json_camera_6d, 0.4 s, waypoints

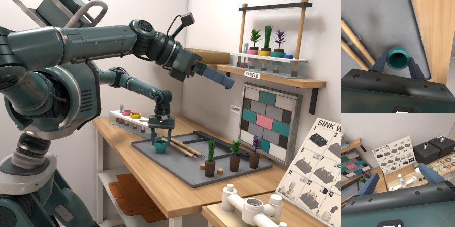R 114 -82 757, 88 40 25, 16 24 -96, 110. L -43 131 1430, -5 97 23, -100 -7 7, 56. Base. Camera 517, 5 -97 -24
{"right": {"position": [0.114, -0.082, 0.757], "rotation": [0.445, -0.883, -0.148, 0.160, 0.241, -0.957], "gripper": 0.110}, "left": {"position": [-0.043, 0.131, 1.430], "rotation": [-0.085, 0.228, -0.970, -0.995, -0.070, 0.071], "gripper": 0.056}, "base": [0.000, 0.000, 0.000]}

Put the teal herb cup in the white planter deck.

{"right": {"position": [0.114, -0.082, 0.757], "rotation": [0.445, -0.883, -0.148, 0.160, 0.241, -0.957], "gripper": 0.110}, "left": {"position": [-0.056, 0.082, 1.457], "rotation": [-0.085, 0.228, -0.970, -0.995, -0.070, 0.071], "gripper": 0.052}, "base": [0.000, 0.000, 0.000]}
